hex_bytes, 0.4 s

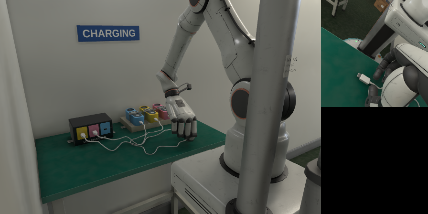R 101 450 902, -1 100 0, 43 0 -90, 6, tips 25 47 155, 25 87 156, 9 62 105, -14 57 94, -30 55 84. Base. Camera 460, 0 31 95, 100 1 0

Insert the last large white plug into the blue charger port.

8017FE883800800800FD57FF8337FF8017D2804800800800800800800800800800800800800
